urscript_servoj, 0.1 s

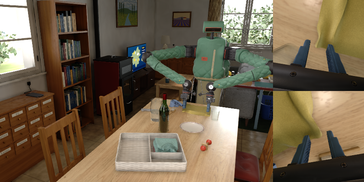R joints 89 38 -115 114 61 -65 -5, 706 -106 51, 26 0 -96, 96 2 26, 35. L joints 87 39 -113 115 60 -67 -3, 698 104 51, 26 0 -97, -97 -2 -26, 35. Torso joints 700. Base. Camera 2655 320 811, -87 -40 -30, -42 91 0
servoj([1.5583, 0.6607, -2.0050, 1.9945, 1.0703, -1.1379, -0.0928]) # right
rq_move(173) # right
servoj([1.5263, 0.6722, -1.9696, 2.0100, 1.0536, -1.1663, -0.0525]) # left
rq_move(174) # left
set_torso([0.700])
set_base([0.000, 0.000, 0.0000])

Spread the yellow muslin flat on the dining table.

servoj([1.5876, 0.6415, -2.0071, 1.9554, 1.2704, -1.1405, -0.2247]) # right
servoj([1.5382, 0.6504, -1.9491, 1.9758, 1.2400, -1.1960, -0.1001]) # left
set_torso([0.696])
set_base([0.000, 0.000, 0.0002])
